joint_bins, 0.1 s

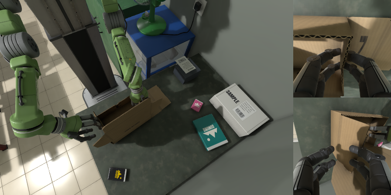R joints 9 -28 72 49 66 -104 -77, 489 -127 137, 20 53 -83, -21 85 49, 32, tips 18 -24 147, 18 24 146, -18 25 147, -18 -24 146. L joints -12 -18 32 77 22 -90 -46, 469 136 28, 29 3 -96, -9 100 0, 0, tips 17 5 146, 18 -8 145, -18 -6 145, -18 7 146. Torso joints 827. Base. Camera 726 -11 799, -35 23 -91, 51 86 2

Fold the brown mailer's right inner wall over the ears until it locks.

120 123 127 135 115 138 130 67 128 128 128 128 128 128 128 128 128 128 128 128 128 128 128 128 128 128 128 0 128 128 128 128 128 128 128 128 128 128 128 128 128 128 128 128
